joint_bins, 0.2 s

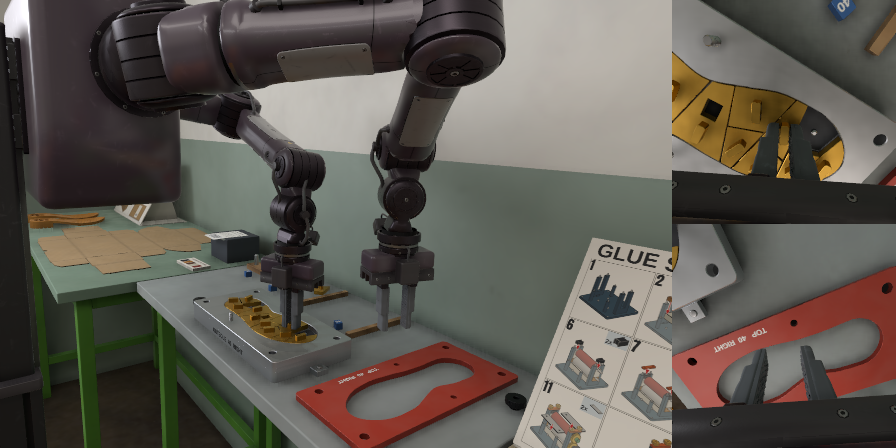R joints 101 51 -124 110 -65 -2 75, 429 -246 94, 0 0 -100, 95 -32 0, 31. L joints 83 1 -110 95 -70 -9 28, 350 -56 48, 0 0 -100, 42 -91 0, 10. Torso joints 824. Base. Camera -118 -775 399, 61 77 -19, 79 -61 3

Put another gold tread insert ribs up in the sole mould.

128 128 128 128 128 128 128 72 128 127 128 127 128 128 128 52 128 128 128 128
